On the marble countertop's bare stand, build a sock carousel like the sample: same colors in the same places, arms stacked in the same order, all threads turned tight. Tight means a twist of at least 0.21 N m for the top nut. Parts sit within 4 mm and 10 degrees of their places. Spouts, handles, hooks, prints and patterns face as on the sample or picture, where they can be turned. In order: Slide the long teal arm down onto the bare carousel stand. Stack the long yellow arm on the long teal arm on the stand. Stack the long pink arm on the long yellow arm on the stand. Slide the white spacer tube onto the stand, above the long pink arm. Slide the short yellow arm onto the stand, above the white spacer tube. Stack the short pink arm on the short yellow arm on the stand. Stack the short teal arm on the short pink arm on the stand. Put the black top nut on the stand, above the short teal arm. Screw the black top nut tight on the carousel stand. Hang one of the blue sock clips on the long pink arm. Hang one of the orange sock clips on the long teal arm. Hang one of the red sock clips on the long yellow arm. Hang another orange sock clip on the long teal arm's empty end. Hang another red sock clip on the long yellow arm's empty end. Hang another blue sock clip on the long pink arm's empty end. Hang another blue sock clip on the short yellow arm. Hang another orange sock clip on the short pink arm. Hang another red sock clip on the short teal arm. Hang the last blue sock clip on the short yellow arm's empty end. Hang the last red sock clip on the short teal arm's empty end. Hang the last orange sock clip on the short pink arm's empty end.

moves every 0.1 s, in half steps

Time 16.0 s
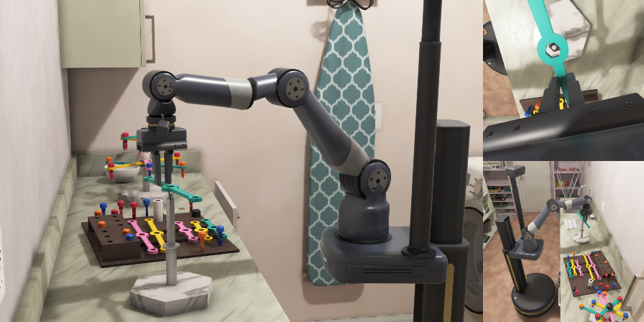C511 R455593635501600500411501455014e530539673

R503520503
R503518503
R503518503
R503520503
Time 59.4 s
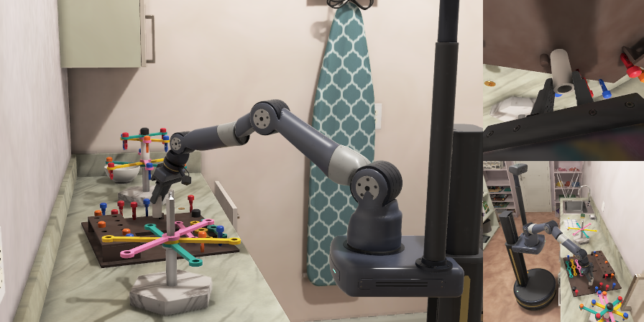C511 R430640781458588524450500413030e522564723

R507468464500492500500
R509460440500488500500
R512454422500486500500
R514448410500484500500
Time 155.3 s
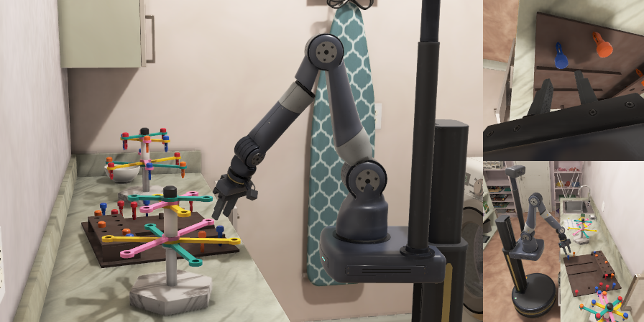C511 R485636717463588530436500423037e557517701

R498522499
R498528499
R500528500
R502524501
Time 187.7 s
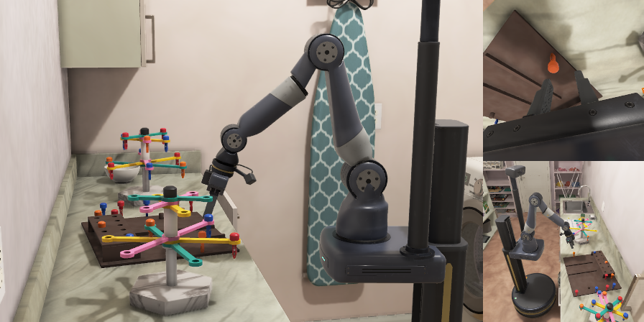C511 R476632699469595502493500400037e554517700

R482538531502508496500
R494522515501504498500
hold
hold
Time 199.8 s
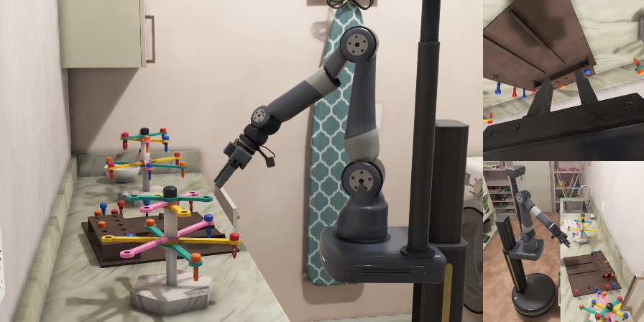C511 R483613719439579492512499401037e581512703

R473510606501496507500
R474512604501496507500
R473512606499496508500
R471512605499496508500
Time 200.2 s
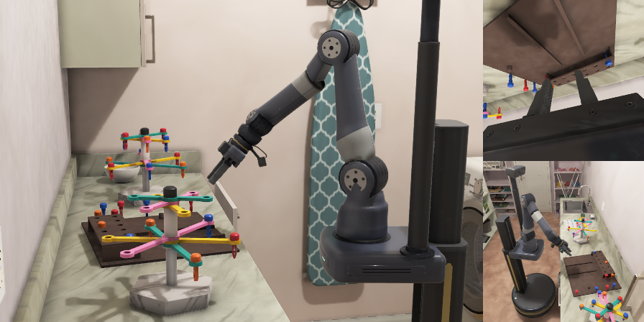C511 R476615743435575489515499401037e568514713

R471512605500496509500
R470514603500498509500
R470516603499498506500
R470518603499496506500
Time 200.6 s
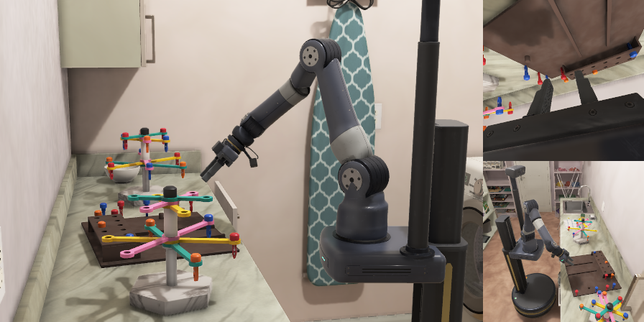C511 R469619765432572487518500402037e557520728

R470518603499496508500
R471520601499496508500
R471522601500498509500
R469526600500498509500
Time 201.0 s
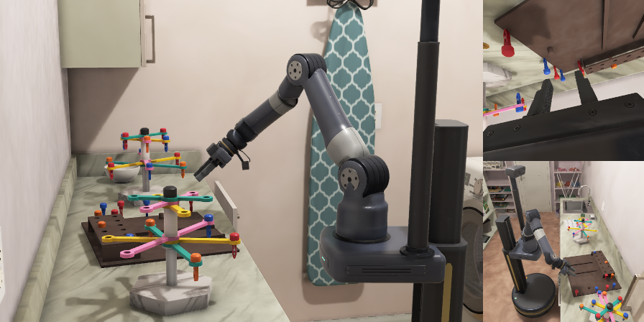C511 R462623788428567484521500402037e549531744

R470530598499496508500
R471534590499496508500
R474540578499498508500
R483542554499500506500
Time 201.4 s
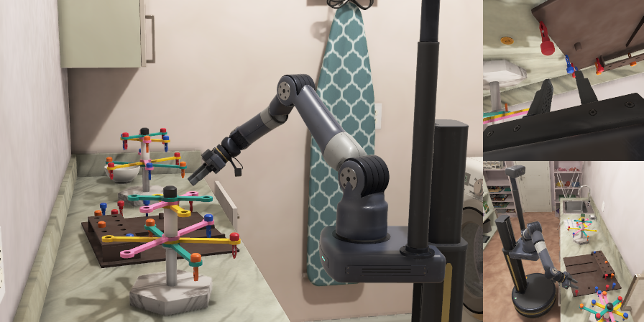C511 R456632807425563481524499403037e543548760

R492536529500500504500
R498518510
hold
hold
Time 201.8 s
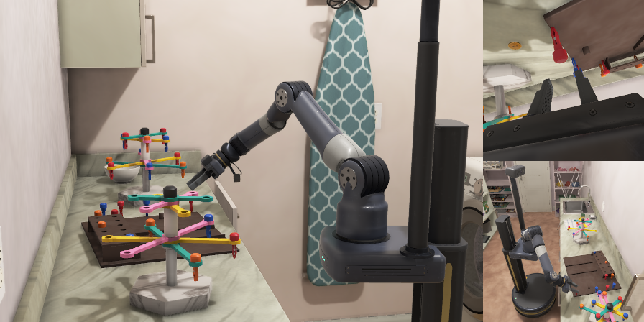C511 R455636809424562481524500403037e542553764

hold
hold
R500498496
R501498494
hold
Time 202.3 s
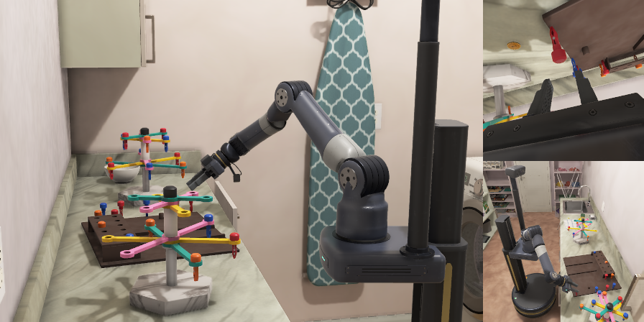C511 R455636809424562481524500403037e542553763

hold
R503516497
R507534494
R506538496
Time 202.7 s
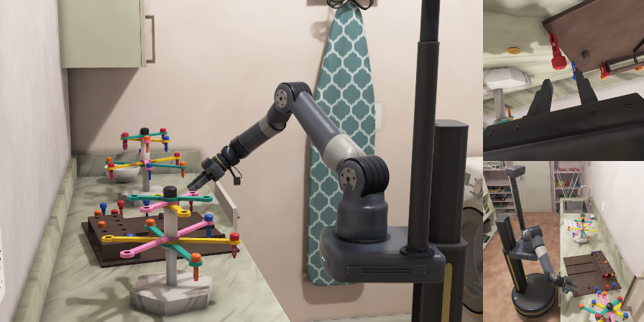C511 R456640808424562481524500403037e541554764

R503530497
R503518499
hold
hold
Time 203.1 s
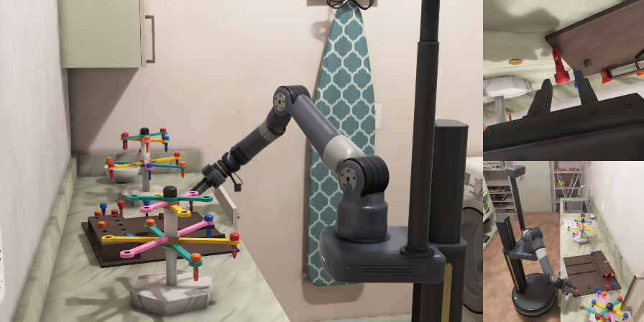C511 R456644808424562481524500403037e540557765

hold
R501498498500500500462
hold
R501498498
hold
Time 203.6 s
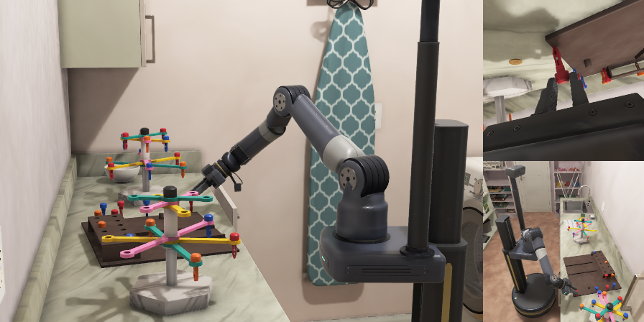C511 R456644808424562481524500403021e540557765

hold
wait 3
R500484489500498500500
R497468477500494500500
R490462448500490500500
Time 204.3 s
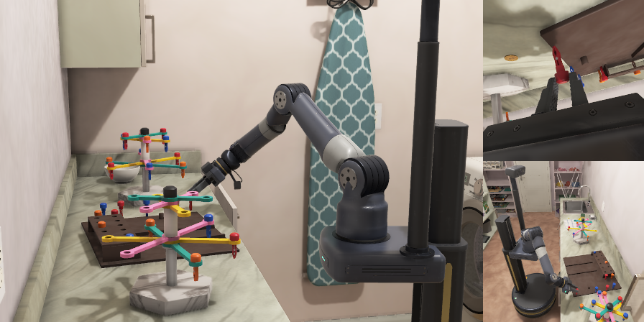C511 R456641806424562479526500403021e541554764

R485464421500486500500
R481464400500482500500
R481466393500482500500
R479466390500480500500
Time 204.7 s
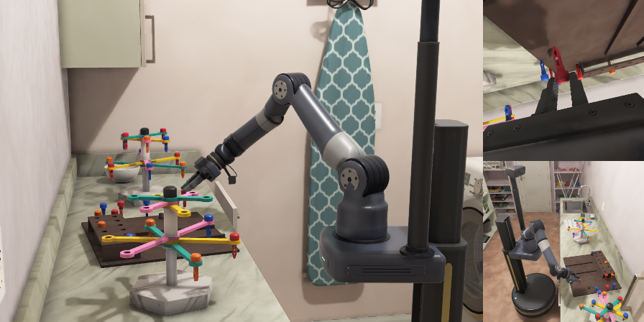C511 R452633786427562471537500407021e539545754

R479468390500480500500
R480470391497480501500
R480472391497480501500
R481472393500482500500
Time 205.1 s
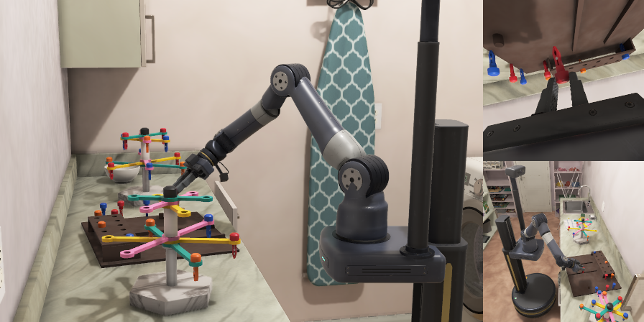C511 R447627762432562460551499414021e537538743

R480472391500482500500
R480472391500480500500
R480474391500480500500
R480474391498482499500
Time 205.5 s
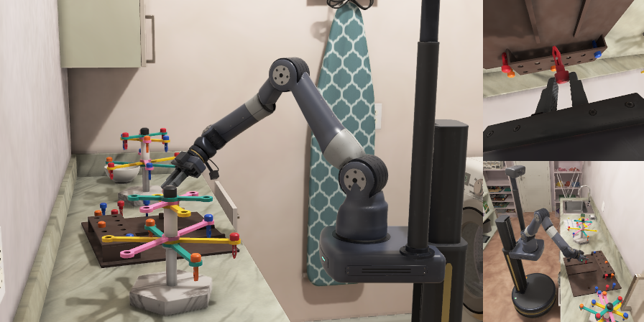C511 R443621738439562451563500422021e536534732

R481476393498482499500
R482474392499480502500
R480474391499480502500
R480476391498482499500
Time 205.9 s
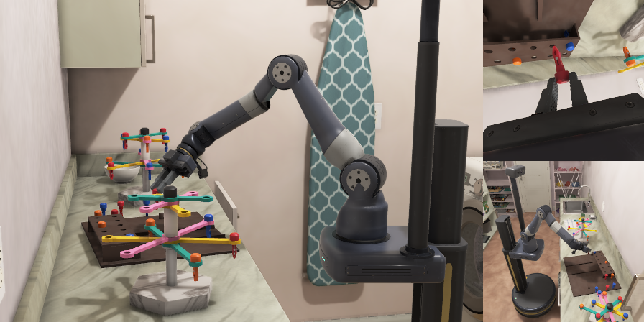C511 R438616714447562442573499432021e534531722

R481476393498482499500
R481476393499482502500
R482476392499480502500
R482478392500480500500
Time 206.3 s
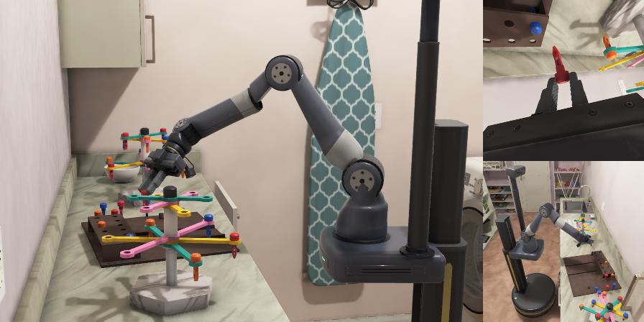C511 R434611690455562435582499443021e531532713

R480480391500482500500
R480480391497482501500
R483480394497482501500
R483480394500482500500
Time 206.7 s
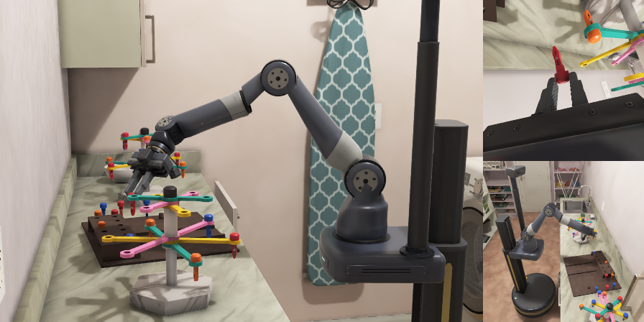C511 R430607665465562429589499455021e526535704

R481482393500482500500
R482484392497480501500
R482486392497480501500
R484492399500482500500
